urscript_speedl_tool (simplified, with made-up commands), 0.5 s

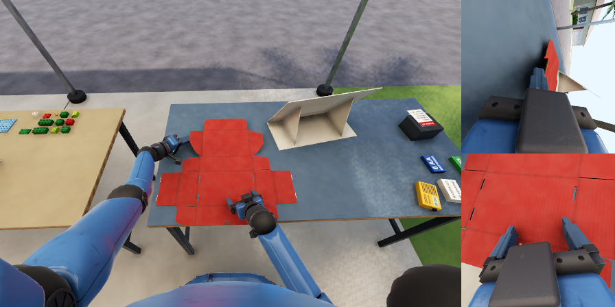R 43 784 348, -25 69 67, 94 0 35, 94. L -204 767 642, 60 37 71, 49 -87 5, 0. Base. Head 0 54. Camera 1585, 0 81 59, 100 0 0

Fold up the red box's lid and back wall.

right: speedl(in_tool([0.000, 0.000, 0.000, 0.00, 0.00, 0.00]), a=5)
right: rq_move(1)
left: speedl(in_tool([-0.029, -0.014, 0.026, 0.29, -0.09, 0.24]), a=5)
left: rq_move(255)
set_base([0.000, 0.000, 0.000])
set_head([0.00, 0.00])
